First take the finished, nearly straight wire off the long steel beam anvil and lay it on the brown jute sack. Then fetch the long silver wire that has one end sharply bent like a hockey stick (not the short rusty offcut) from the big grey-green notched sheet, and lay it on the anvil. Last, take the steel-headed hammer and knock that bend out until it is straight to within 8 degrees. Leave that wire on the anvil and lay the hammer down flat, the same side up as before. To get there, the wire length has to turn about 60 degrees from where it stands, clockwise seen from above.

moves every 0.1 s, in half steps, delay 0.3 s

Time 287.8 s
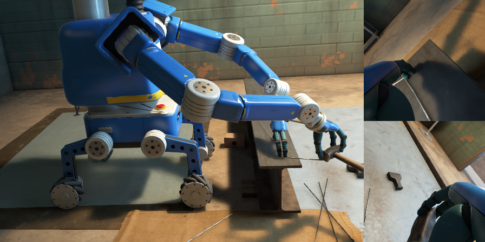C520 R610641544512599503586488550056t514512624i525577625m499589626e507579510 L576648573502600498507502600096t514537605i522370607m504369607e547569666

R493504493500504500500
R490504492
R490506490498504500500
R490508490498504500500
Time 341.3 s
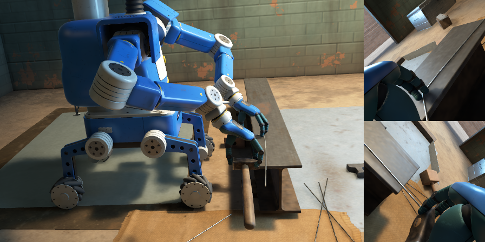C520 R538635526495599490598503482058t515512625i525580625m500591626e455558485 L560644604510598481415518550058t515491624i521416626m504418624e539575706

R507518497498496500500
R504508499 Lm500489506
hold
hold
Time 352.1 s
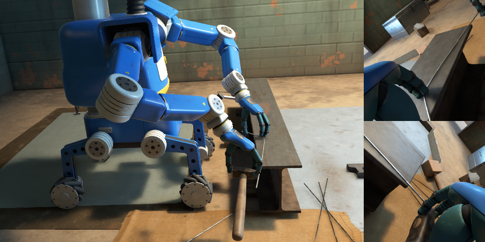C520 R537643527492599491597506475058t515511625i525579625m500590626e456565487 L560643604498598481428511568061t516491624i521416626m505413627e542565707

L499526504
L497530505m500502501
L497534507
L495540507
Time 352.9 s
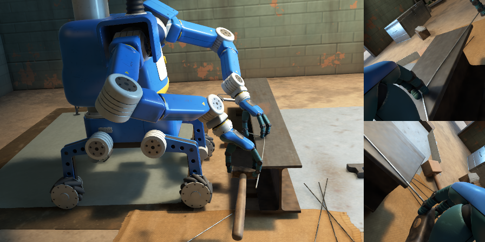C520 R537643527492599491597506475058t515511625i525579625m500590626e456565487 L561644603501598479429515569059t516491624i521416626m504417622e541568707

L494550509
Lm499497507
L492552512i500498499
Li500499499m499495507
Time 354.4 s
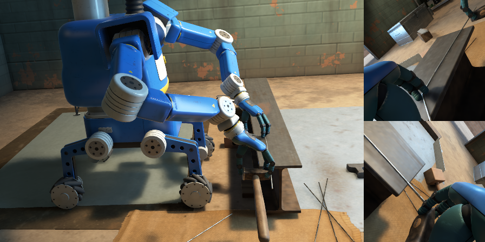C520 R548643523493599490599506489058t515511625i525579625m500589626e460566487 L561644602504597478429518568058t521490625i521415626m504419624e540570708

R640500506500448500500 Lt483504500m501489506
R631498516500450498500 Lt479507500m501489505
R616498523498456498500 Lt472509500
R586498524498468498500 Lt468513499m504488505
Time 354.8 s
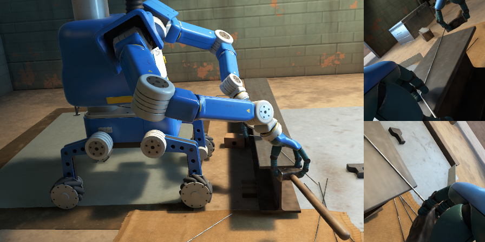C520 R574644520496599488597507524058t515511625i525579625m500589626e477568490 L561644602504597477427518566053t533485624i521415626m501419624e540571707

R548500517498482498500 L490556514t464516499m507488505
Lt461518498m508488505
Lt458520497m509488505
R501500504500500498500 Lt457522497m511488505
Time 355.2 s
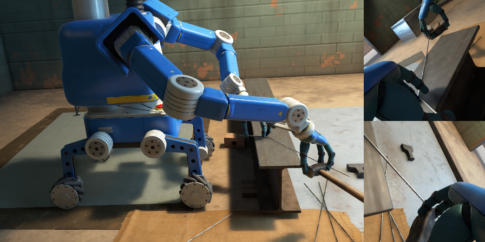C520 R594643523499599488588507548058t515511625i525579625m500589626e496571498 L562644602504597478425518564048t536480623i521415626m497418624e540571707

Lt459525496m512488505
Lt458526495m512487505
Lt457527493m513487504
L486556513t457527492m513486504
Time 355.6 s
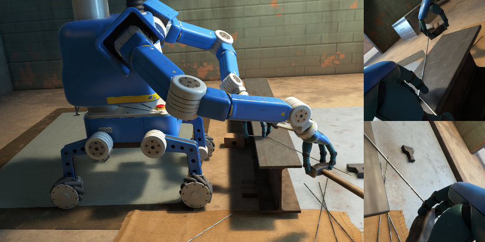C520 R595643524500599488587506549058t515511625i525579625m500589626e498572500 L562643602503597478424517563050t533482623i521415626m498418625e540571707

Lt458526491
Lt459524491m513485503
R521500514500492500500 Lt460520491m513484503
R558500528500476500500 Lt462515491m514484503
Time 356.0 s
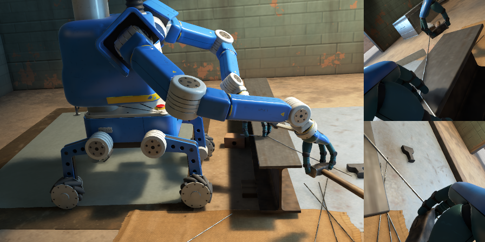C520 R595643524500599488587506549058t515511625i525579625m500589626e498572500 L562643603503598478423516562055t530487625i521415626m501419625e540571707

R588500544500464498500 Lt463512491m515485503
R601500558500458498500 Lt464509492
R579500554500466498500 Lt468508493m515484502
R544500537500480498500 Lt470508494
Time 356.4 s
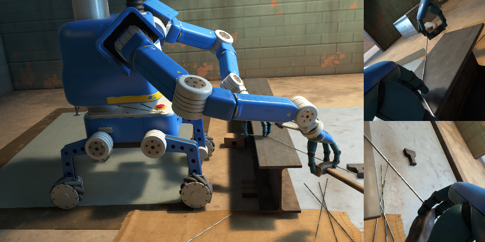C520 R601643526500599488582507557058t515511625i525579625m500589626e502573503 L562643603503598478423516562060t527491625i521415626m503417625e540571707

Lt472509495
hold
Lt473509496m512486504
R495502505500502500500 Lt474509496
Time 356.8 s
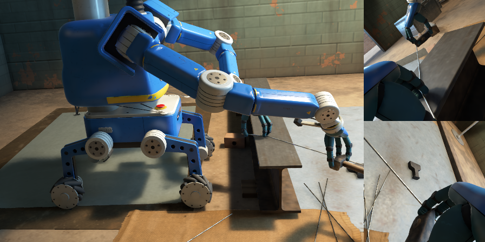C520 R614643533503599489570506571058t515511625i525579625m500589626e518575519 L562644604504597478423517561060t526491623i521415626m505415624e539572708

R478502494500510500500 Lt475510496m511486504
R457502480500518500500e451498446 Lt476510497
R437504469500526500500e432494429 Lt477510497m510486504
R427504467500530500500e423488427 Lt478510497m510487504
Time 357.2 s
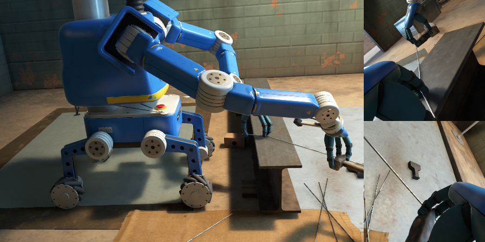C520 R613643533503599488571506570058t515511625i525579625m500589626e518575518 L562644604504597478423517562061t527491623i521415626m506416624e539572708

R417504469500532500500e420484430 Lt480510497
R409504470500534500500e414478433 L484552503t483509497
R403504473500536500500 Lt485507497m508489504
R398504477500538500500 Lt488506498m507490505
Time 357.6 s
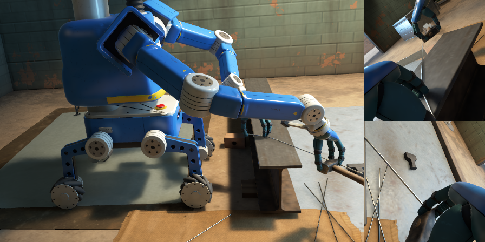C520 R602643526501599488582506556058t515511625i525579625m500589626e507573506 L562644604504597478424517563063t525493623i521415626m507415624e539571708

R391504484498540500500 Lt490503498m505491505
R390502488498540500500 Lt494503499i499501499m504492505
R393502496498540502500 Lt499502500m503493505
R394504502500540502500 L484550501t499498501i499501499m502494505
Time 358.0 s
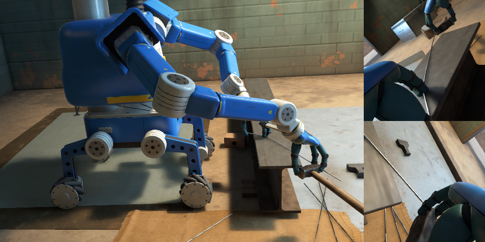C520 R584643521499599488594505535058t515511625i525579625m500589626e490568494 L562644604504597478426518565070t516499621i522415626m509413624e539571708

R398504509500538500500 Lt500491503m501495506
R403502514498536500500 Lt502489503m500496506
R412500519498534500500 Lt503491502m499497505
R419502521498532502500 Lt503497502i500499501m499498505
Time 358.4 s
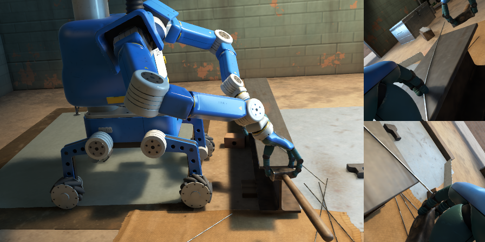C520 R563643520496599489599505509058t515511625i525579625m500589626e474564488 L562644604504597478428519567071t512500621i521416625m509412624e540571709

R427504524498530502500 Lt501499501m498499505
R437502524498526502500 Lm498500504
R460500516498516500500 Lm498501504
Lm498501504
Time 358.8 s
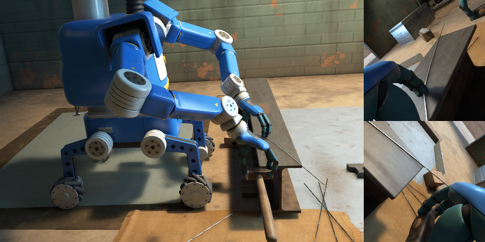C520 R546643524493599490599505486058t515511625i525579625m500589626e462563486 L562644603504597477428519567062t515491624i521416625m508411626e539571709

R498502500 L489554506m498502504
Lm497503504
hold
Lm497504504
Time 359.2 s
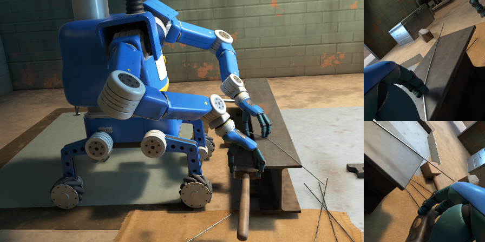C520 R539643526493599491597505476058t515511625i525579625m500589626e458564486 L562644603504597477429519568062t515491625i521415626m506412626e540571708

hold
R500504502 Lm498505504
hold
Lm499506504
Lm499506503
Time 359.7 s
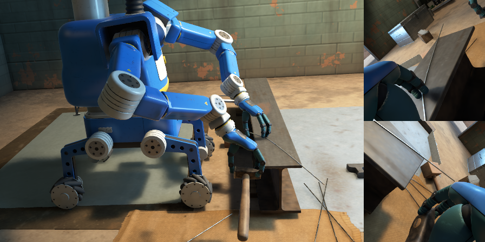C520 R539643526493599491597505477058t515511625i525579625m500589626e458564486 L562644602505597477429519568062t515491625i521415626m504413626e540571708

hold
Lm499507503
L490546512
L492530512m499507503
L494518509m499508503
L497508507m499509502
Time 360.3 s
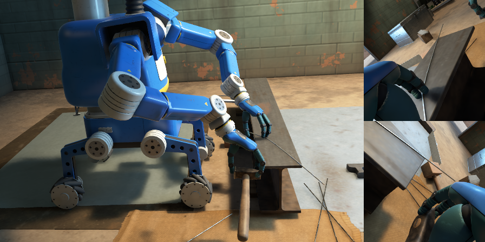C520 R539643526493599491597505477058t515511625i525579625m500589626e458564486 L562644602504597477430519568061t515491625i521415626m504413625e540571708

L500504500m500510501
L505504495m500511500
L508506490m500510499
L508508488m500508498
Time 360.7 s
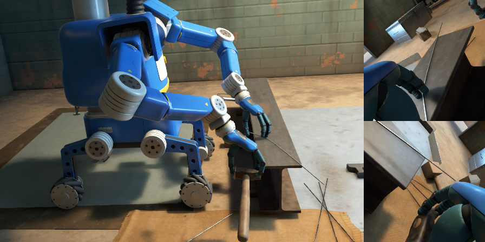C520 R539644526492599491597505477058t515511625i525579625m500589626e458564486 L561643603501598479429515568062t515491625i521415626m503412628e541568707

L506510491
Lm501502499
Lm501498500
Lm501496500
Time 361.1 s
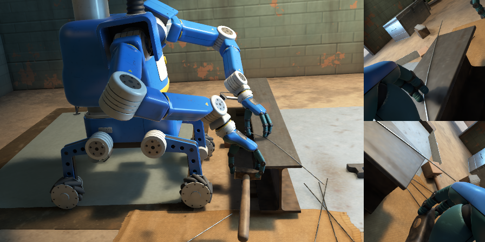C520 R539644526492599491597505477058t515511625i525579625m500589626e458564486 L563643601499598481428512568057t515491625i521415626m503421627e543566705

Lm501495500
L498506500m500494501
Lm500494501
L500504500m500494501
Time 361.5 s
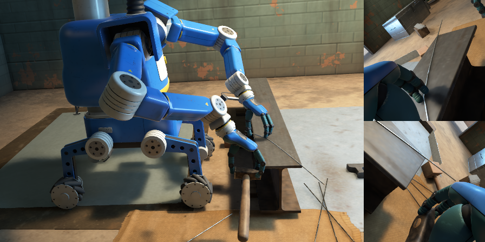C520 R539644526492599491597505477058t515511625i525579625m500589626e458564486 L563643600498598481428512568056t515490625i521415626m504422625e543566704

L502500500m500494501
L502500500500502500500m500494501
L501504504500508500500m500496500
L498506509500514500500m500501500
L498506513500518500500
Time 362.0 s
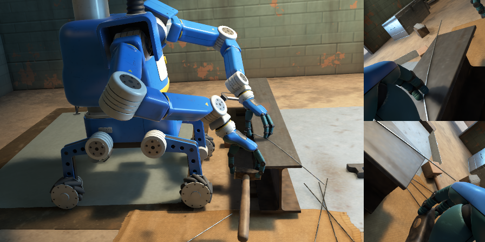C520 R539644526492599491597506477058t515511625i525579625m500589626e458564486 L563643600497598481428511568059t515490625i521415626m504416625e544566703

L497504515500522500500m500503500
L495504517500524502500m500504500
L495504519500526502500
L495504519500528502500m500504500
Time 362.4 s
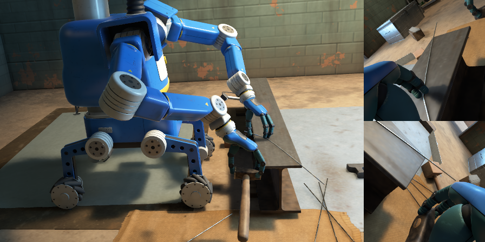C520 R539644526492599491597505477058t515511625i525579625m500589626e458564486 L563643601496598482434512574061t515490625i521415626m504412625e544563704

L497504517500528502500m500504500
L497504515500524502500m500504500
L496504513500522500500m500504500
L496504513500518500500
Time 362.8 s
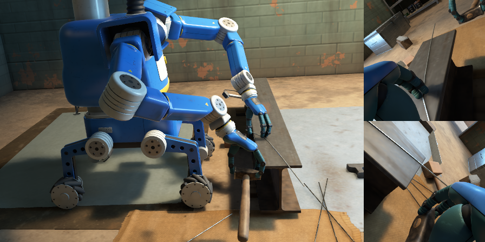C520 R539644526492599491597506477058t515511625i525579625m500589626e458564486 L563643604493598482447511584061t515490625i521415626m504414625e546556704

L496504509500514500500
L497504505502508502500
Lm499503500
hold
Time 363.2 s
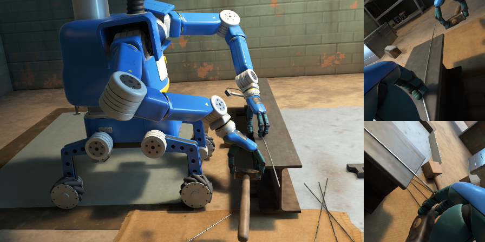C520 R539644526492599491597506477058t515511625i525579625m500589626e458564486 L562643606491598483460512591060t515490625i521415626m504416625e548548702

Lm500502500
hold
L498510502
L498516502m500501500
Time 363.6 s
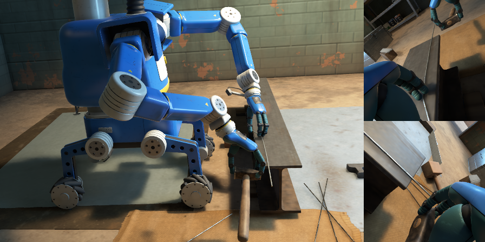C520 R539644526492599491597506477058t515511625i525579625m500589626e458564486 L562643607490598484464511593059t515490625i521415626m504417625e548545700

L498520502
L496526503
L497530505
L497534505m499499503
L495538507m499498504
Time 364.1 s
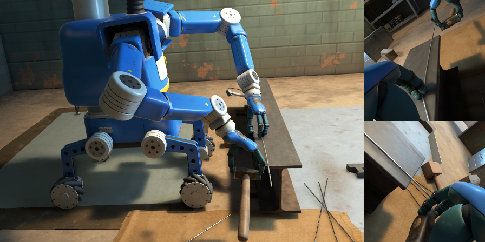C520 R539644526492599491597505477058t515511625i525579625m500589626e458564486 L562643607490598483464512592059t515490625i521415626m504418624e548547700

L495542507m499497505
L496544509m499495505
L496546509m499494506
L494548509m499492506
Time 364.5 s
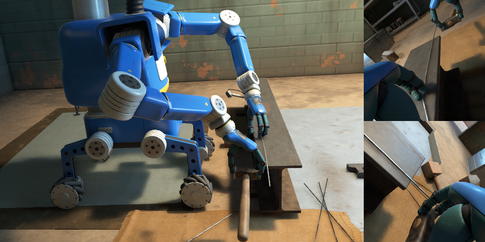C520 R539643526492599491597505477058t515511625i525579625m500589626e458564486 L563644606492598481465515592058t515490625i521416626m505419622e548549701

Lm498491506
L494548509t500500499m498490506
Li500499499m498489507
Lm498488507
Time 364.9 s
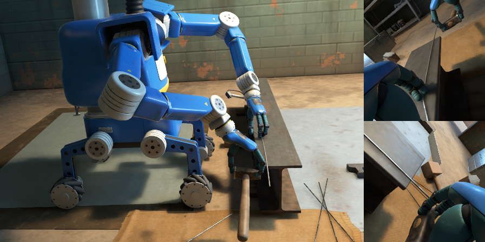C520 R539643526493599491597505477058t515511625i525579625m500589626e458564486 L563644606493598480465516592057t515491625i521416626m505420622e547551702

Lm497486508
Li500499500m497486507
hold
L494550509i500500501
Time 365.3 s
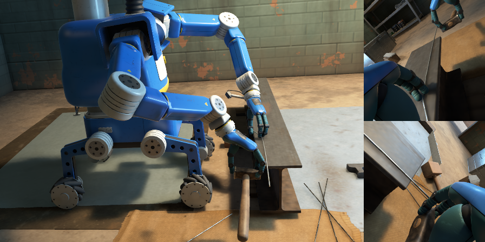C520 R539643526493599491597505477058t515511625i525579625m500589626e458564486 L563644606493598480465517592057t515491624i521416625m505421623e547552702

R515500495498494502500 Lt499501501m497485507
R544498488498478502500 Lm497484506
R577496479500466500500 Lm496484506
R599496477500458500500 Lt500499500m496483506
R612500479500456500500e569502507
R622500487498454500500e584508515 Lt497499500m497483506
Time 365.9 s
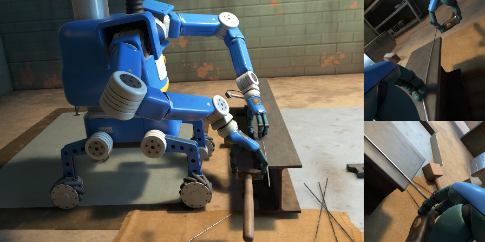C520 R542643525492599490598506482058t515511625i525579625m500589626e460564486 L563644606494598480465517592058t515491625i521416626m505420623e547552703

R623500495498456500500 Lt493500500m497482506
R623498503498456498500 Lt489501500
R612500511498458498500 Lt487503499
R603500517498460498500 Lm501484505
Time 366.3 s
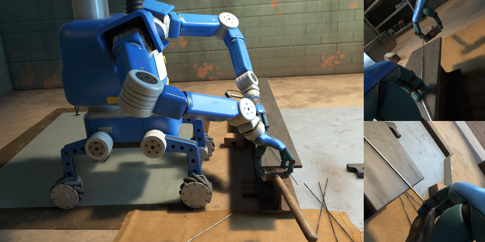C520 R562643521495599489599506511058t515511625i525579625m500589626e472564488 L563644606493598480464517592057t523490625i521416626m503420623e547552703

R579500518498470498500 Lt481507499m503485505
R545498512500484498500 Lt478509500m504486505
Lt474511500m506487506
Lt472512499m507488505
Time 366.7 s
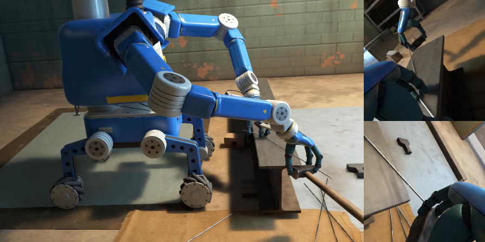C520 R584643523498599488592506538058t515511625i525579625m500589626e490567494 L564644606494598480462517591054t531485624i521416626m499416624e546553704

R502498502498500498500 Lt469513498m508488505
R505498503498498498500 Lt467513498m508488505
R533498514498488498500 Lt465514498m509489505
R566498526500474498500 Lt464515497m509489505
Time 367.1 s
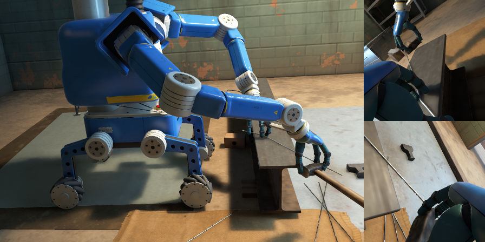C520 R590643524499599489589506544058t515511625i525579625m500589626e494569497 L564644606495598480460516590054t532485624i521416626m499415624e546554704

R589498538500466498500 Lt463516496m510489505
R590498544500466498500 Lt462517496m511489505
R564496535498476498500 Lt460518495m512489505
R530498521498488498500 Lt460519495
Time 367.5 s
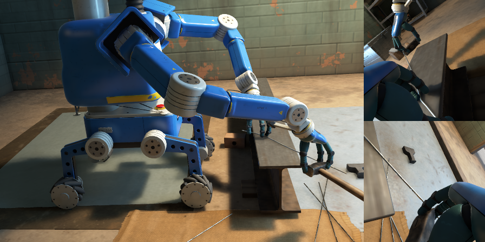C520 R595643526500599488586506551058t515511625i525579625m500589626e499570500 L564644606495598480458516589055t532486624i521416626m500416624e546554705

Lt459519494m513489504
Lt480509496i500501500m506494503
Lt498479501i499511499m501506500
R489502498500504500500 Lt503459499i499521497m500514499
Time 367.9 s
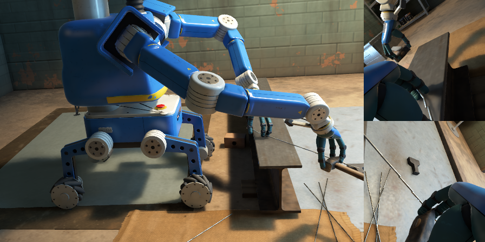C520 R608643532502599488576506564058t515511625i525579625m500589626e511573510 L565644607495598480458516589069t516498624i521416626m504412625e546554705

R469502488500512500500 Lt503451495i499524496m500518499
R448502473498520500500 L478550500t500461492m501518499
R433504468498526500500 L483552505t497471492i500515497m501513500
R425504471500528500500e430478444 Lt494485496i501507499m501506501
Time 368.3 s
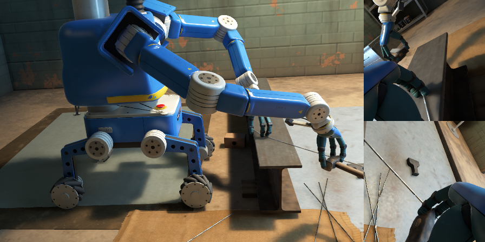C520 R607643532502599488577506564058t515511625i525579625m500589626e511573510 L565644607495598479460517590062t518494625i520420625m503412623e545554705

R419504472500532498500e424474445 Lt492498499i501500500m500501502
R414502476500532498500e426474451 Lt491507502i501496502m500499503
R408502479500534500500e423476458 Lt490510502i501494502m500498503
R406500485500536502500e426478465 Lt490511502i501493502m500497503
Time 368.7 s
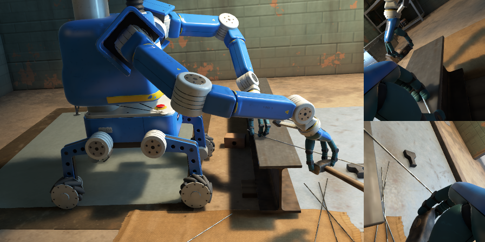C520 R596643526500599488586506551058t514511625i525579625m500589626e500570500 L564644606493598479463517591031t525471622i520428624m504421622e547552703

R404502490500536500500 L487554508t491509501i501492502
R404502496498536500500 Lt493506500i501491502m500497503
R402502500498536500500 Lt494505500
R406502508498536502500 Lt495504500i501491502m500497503
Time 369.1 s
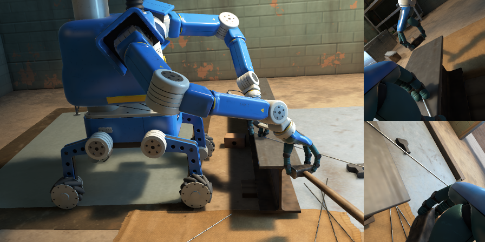C520 R578643522498599488595505531058t514511625i525579625m500589626e485565491 L564644606493598480463516592041t522480624i520427624m504420622e547552702

R408502511500536502500 Li501490502
R415502516500534500500 Lt496502500
R422502519498532500500
R429502522498528502500
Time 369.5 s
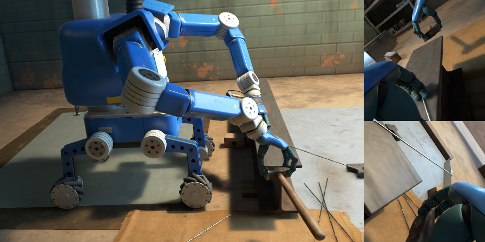C520 R559643522496599489600505507058t514511625i525579625m500589626e470562487 L564644606493598479464517592049t519487625i520427624m504420622e547552703

R435502522498526502500 Lt497501500
R449504520498520502500
R472502511
hold
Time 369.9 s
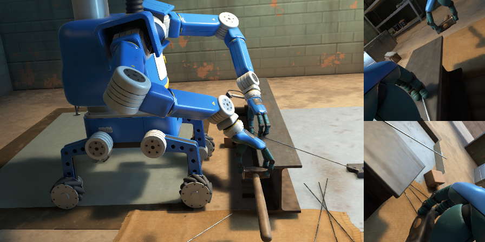C520 R544642525494599490599505485058t514511625i525579625m500589626e461561486 L564644606493598479464517592050t518488625i520426624m504419622e547552703

hold
Lt497501500
L487552507
L487540507
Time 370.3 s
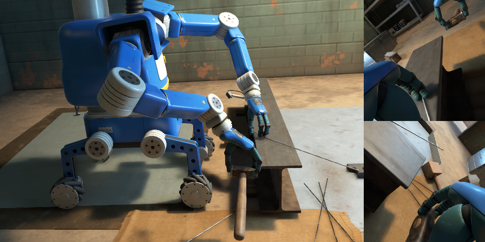C520 R537642528493599491597505476058t514511625i525579625m500589626e458562486 L564644606493598479464517592051t518489625i520426624m504419622e547552703

L489526504m500497503
L490516500516500509500
L491506498516502511500
L489502498518502511500
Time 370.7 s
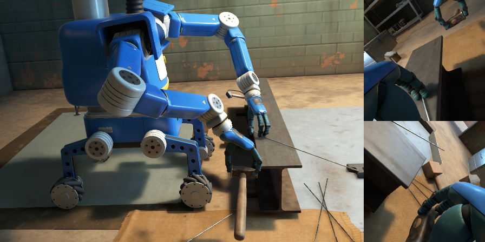C520 R537643528492599491597506477058t514511625i525579625m500589626e458561486 L563644607493598480464516592053t517489625i520425624m504418622e547551703

L492500500516502509500
hold
hold
hold
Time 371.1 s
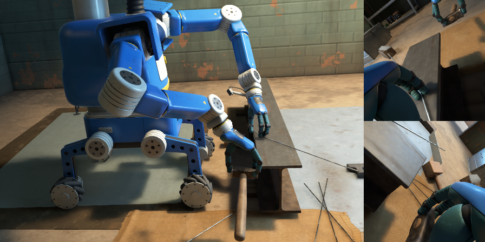C520 R537643527492599491597506477058t514511625i525579625m500589626e458561486 L563643606489599488463507593058t516490625i521417626m503417624e550543696

L494506501502500502500
L496504501505502503500
L496504499509504504500t500501500i500499500m500499501
L500504500509510504500
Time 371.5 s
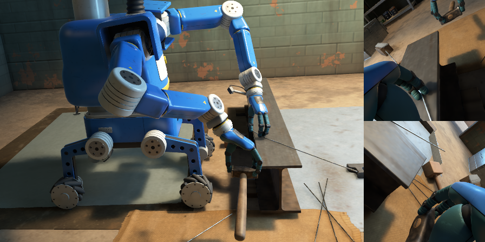C520 R537643528492599491597506477058t514511625i525579625m500589626e458561486 L563643607487599491463504593058t516490625i521417626m504416624e551538692

L498502502498498498500
L498502502m501499502
Lm501499501
hold
